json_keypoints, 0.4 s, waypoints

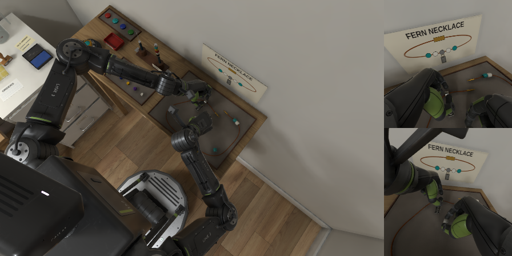R 490 13 937, 15 41 -90, 94 -34 0, 2, tips 16 35 124, 16 60 125, 6 44 68, -10 40 59, -21 40 54. L 571 30 938, -1 -48 -88, -100 1 1, 6, tips 18 -32 106, 18 -62 108, 6 -43 74, -10 -40 66, -22 -39 60. Base. Camera 244 -186 1795, 23 20 -95, 65 -76 -1
{"right": {"points": [472.1, -36.6, 1044.8, 479.7, 16.2, 936.8, 500.5, 8.8, 936.9], "thumb": [15.9, 34.8, 124.1], "index": [15.9, 59.9, 124.8], "middle": [6.3, 43.8, 67.7], "ring": [-9.8, 40.1, 59.3], "little": [-21.2, 39.8, 53.5]}, "left": {"points": [572.3, 87.2, 1043.1, 558.2, 30.2, 937.6, 584.2, 30.0, 937.5], "thumb": [17.7, -31.9, 106.2], "index": [17.8, -62.4, 107.7], "middle": [6.4, -43.3, 73.9], "ring": [-10.2, -40.1, 65.9], "little": [-21.7, -39.1, 59.5]}, "base": [0.0, 0.0, 0.000]}

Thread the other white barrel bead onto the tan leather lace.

{"right": {"points": [510.3, -124.5, 1053.1, 519.0, -61.7, 950.7, 538.5, -66.0, 951.7], "thumb": [15.9, 38.8, 123.1], "index": [15.9, 55.9, 123.8], "middle": [6.4, 44.8, 65.7], "ring": [-9.7, 42.6, 58.6], "little": [-21.3, 41.1, 53.6]}, "left": {"points": [571.2, 58.7, 1043.6, 555.8, 12.6, 933.1, 581.8, 11.8, 932.9], "thumb": [17.8, -31.1, 106.5], "index": [17.4, -62.2, 107.6], "middle": [6.3, -43.5, 74.0], "ring": [-10.3, -40.1, 66.0], "little": [-21.4, -39.1, 59.6]}, "base": [-0.1, 0.0, 0.000]}
